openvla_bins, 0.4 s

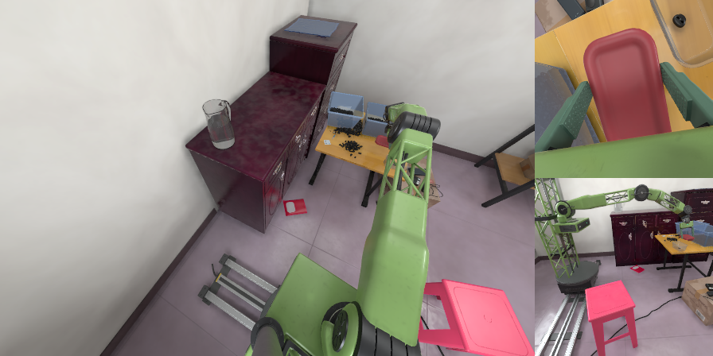R 839 -237 1194, 42 62 67, -51 77 -39, 91. Base. Camera 1449, 0 -58 -81

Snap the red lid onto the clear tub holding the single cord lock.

145 158 96 152 108 112 212 128 128 128
